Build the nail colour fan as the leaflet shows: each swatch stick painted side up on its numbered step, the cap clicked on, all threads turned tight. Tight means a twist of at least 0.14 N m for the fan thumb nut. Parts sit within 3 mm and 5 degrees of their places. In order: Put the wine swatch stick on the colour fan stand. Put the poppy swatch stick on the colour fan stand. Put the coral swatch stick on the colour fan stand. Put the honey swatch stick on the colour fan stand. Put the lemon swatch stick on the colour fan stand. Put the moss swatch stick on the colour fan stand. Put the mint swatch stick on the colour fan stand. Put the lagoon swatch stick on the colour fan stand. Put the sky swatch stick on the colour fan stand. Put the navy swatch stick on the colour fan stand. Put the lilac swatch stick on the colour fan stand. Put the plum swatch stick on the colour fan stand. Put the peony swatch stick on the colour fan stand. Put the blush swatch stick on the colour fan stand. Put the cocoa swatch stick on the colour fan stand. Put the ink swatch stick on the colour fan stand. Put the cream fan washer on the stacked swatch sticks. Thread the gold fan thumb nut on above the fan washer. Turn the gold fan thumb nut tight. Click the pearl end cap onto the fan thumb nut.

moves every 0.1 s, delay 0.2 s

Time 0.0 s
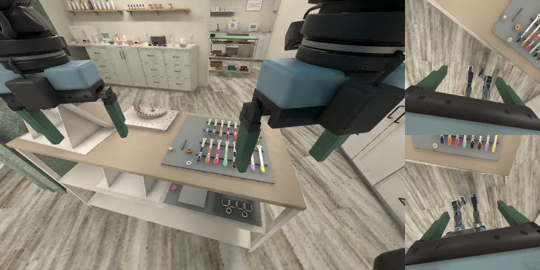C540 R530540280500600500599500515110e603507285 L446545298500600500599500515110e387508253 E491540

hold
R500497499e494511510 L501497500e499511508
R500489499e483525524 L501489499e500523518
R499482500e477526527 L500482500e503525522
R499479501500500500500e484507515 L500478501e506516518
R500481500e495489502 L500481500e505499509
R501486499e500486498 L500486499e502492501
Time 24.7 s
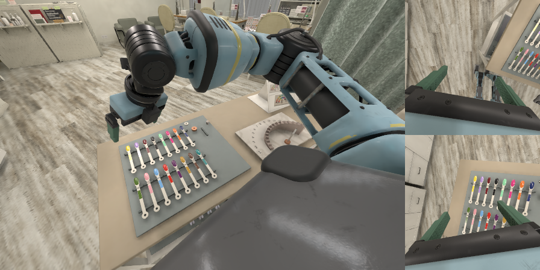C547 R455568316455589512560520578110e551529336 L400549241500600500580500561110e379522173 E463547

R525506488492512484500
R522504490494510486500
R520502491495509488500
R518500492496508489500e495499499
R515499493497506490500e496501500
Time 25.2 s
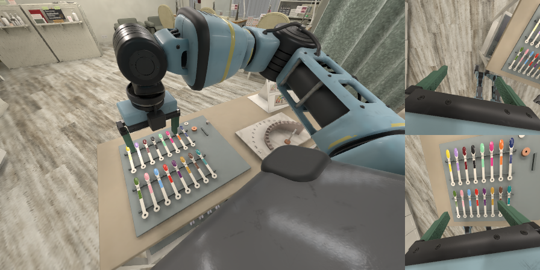C547 R469572309487599503581509557110e548526335 L400549241500600500580500560110e379522173 E463547

R511500495498504493500e497502500
R508500496499503495500
R506500498500502496500
R503499499500501498500
hold
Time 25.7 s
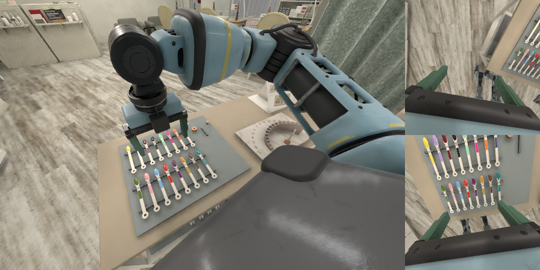C547 R475572307500600500586500550110e546526335 L400550241500600500580500560110e379522173 E463547

hold
hold
R495503504500500500460
R490507508500500500460
R481512515500500500460
R473517521500500500460
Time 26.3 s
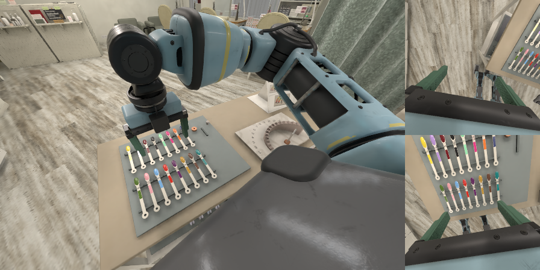C547 R474573308500600500586500550103e545527335 L400549242500600500580500560110e379522173 E463547

R467521525500500500460
R465523527500500500460
R466525527500500500471e475510493
R467529526
R470533524
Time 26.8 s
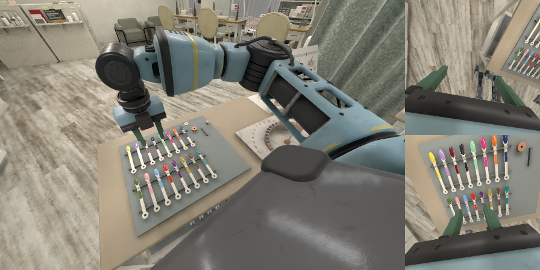C547 R458583320501600499587500550032e532534332 L400549241500600500580500560110e379522173 E463547

R474537521
R480539516
R486539510
R493530506
R498519502
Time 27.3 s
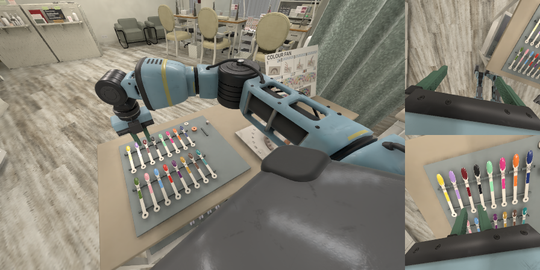C547 R445602331501600499587499550024e520545328 L400549241500600500580500560110e379522173 E463547

R499508500
R500503500
hold
hold
R500508501500501501500e502501501
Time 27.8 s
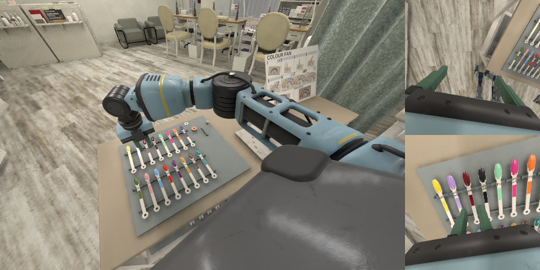C547 R444609332501600500587500550024e520548327 L400549242500600500580500560110e379522173 E463547

R501516502e499505500
R501518501500501500500
R500515500
R500512500
R500506500
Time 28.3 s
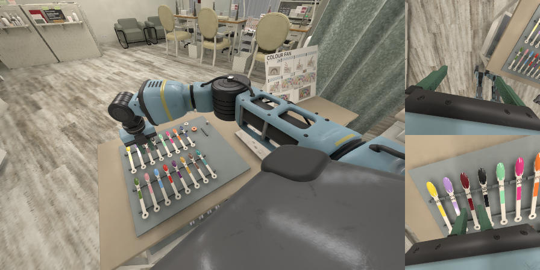C547 R444617333500600500587500549024e519551327 L400550242500600500580500560110e379522173 E463547

hold
hold
R499500500500500500476
hold
R500500500
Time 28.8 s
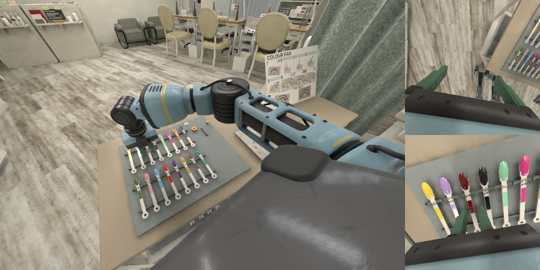C547 R444618333500600500587500549016e519552327 L400550242500600500580500560110e379522173 E463547

hold
hold
hold
R500492500
R501483500
R505469501500495500500
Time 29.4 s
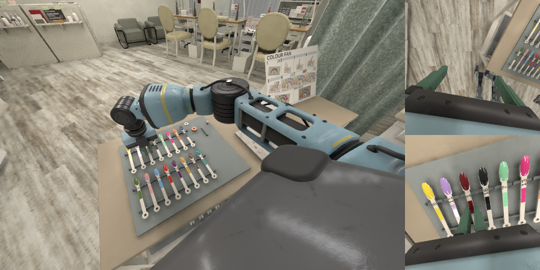C547 R444617333500600500587500549009e519551327 L400550242500600500580500561110e379522173 E463547

R512460501500490501500
R525459503500487501500e528475514
R537465504500485501500
R546474504500484501500
R551484504499484500500
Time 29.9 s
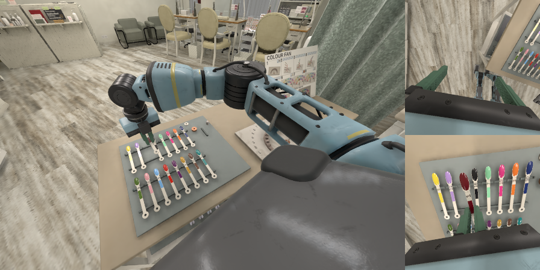C547 R454598334498600501577501564009e532541333 L400550242500600500580500560110e379522173 E463547

R554490505499484500500
R555494505499484501500
R555496505500484501500e558499503
R556496504500484501500e558497498 Le500501500
R556496504499484500500
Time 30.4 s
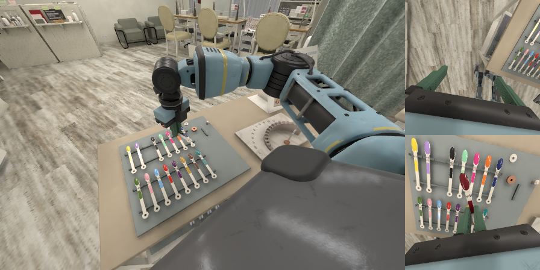C547 R483591336495600501554502584009e562538337 L400549241500600500580500561110e379522173 E463547

R554495505499483501500
R555498504500483501500
R555496505500484501500
R556497504500484500500
R554498504500484501500
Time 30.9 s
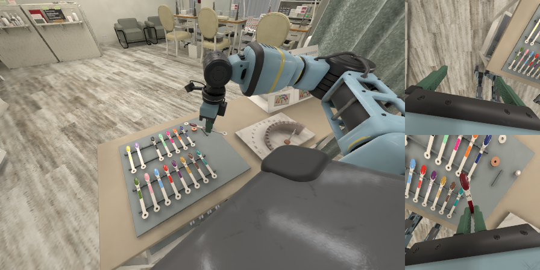C547 R510589338492600500528502596009e587539333 L400550241500600500580500560110e379522173 E463547

R554498504500484501500
R554499504499484501500
R555500504499484501500
R555501505500484501500
R554502505500484501500
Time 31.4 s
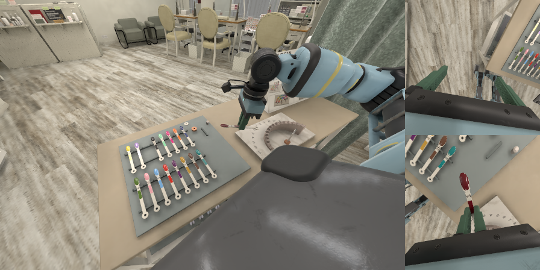C547 R543589341490599498495502600009e619542313 L400549241500600500580500560110e379522173 E463547

R554502504500484501500e529505463
R553502504500484501500e524507464 Le500501501
R548502504500485502500e519506469
R536502503500490501500e512503478
R522501502
